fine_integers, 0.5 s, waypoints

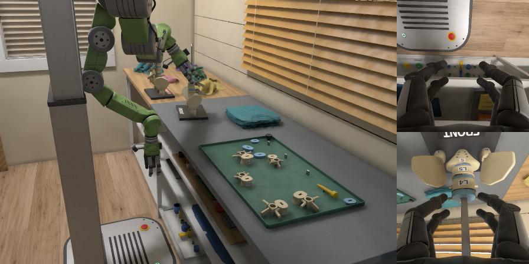R 452 301 939, 57 -12 -81, 23 97 1, 56, tips 18 -36 147, 18 36 146, -18 35 146, -18 -36 146. L 208 190 532, 0 0 -100, 0 100 0, 59, tips 18 38 146, 18 -38 147, -18 -38 146, -18 38 147. Base. Camera -92 -1198 1320, 33 86 -39, 94 -35 2
45199,30124,93893,2904,25024,-782,5600,1807,-3622,14674,1842,3578,14647,-1842,3534,14601,-1842,-3566,14644,20770,18965,53199,-18,-31393,11,5923,1842,3762,14643,1842,-3762,14650,-1842,-3762,14650,-1842,3762,14651,0,0,0

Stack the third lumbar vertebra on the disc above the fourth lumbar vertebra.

37719,31576,95940,2817,25067,-809,5588,1807,-3720,14677,1842,3661,14652,-1842,3628,14699,-1842,-3687,14646,20778,18962,53193,-18,-31394,3,5952,1842,3782,14645,1842,-3812,14656,-1842,-3809,14656,-1842,3811,14656,1,8,1
